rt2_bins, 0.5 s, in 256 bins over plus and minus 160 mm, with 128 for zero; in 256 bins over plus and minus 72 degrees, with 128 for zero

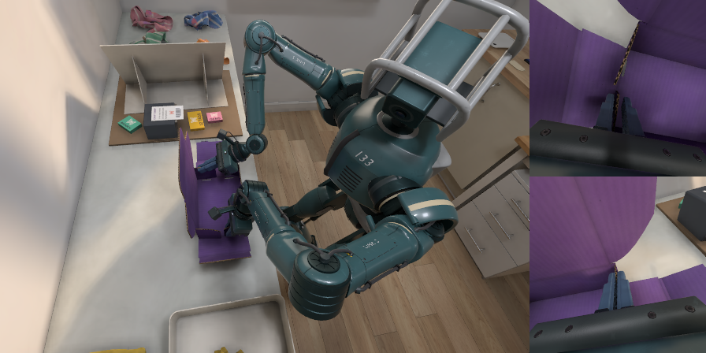R 511 -152 66, 86 0 -52, 0 -100 0, 2. L 442 67 39, 29 0 -96, -1 -100 0, 15. Base. Camera 475 416 815, -18 -56 -81, -98 17 10

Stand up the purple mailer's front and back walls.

0 128 128 128 128 128 127 255 145 131 130 128 107 128 194 128 128 128
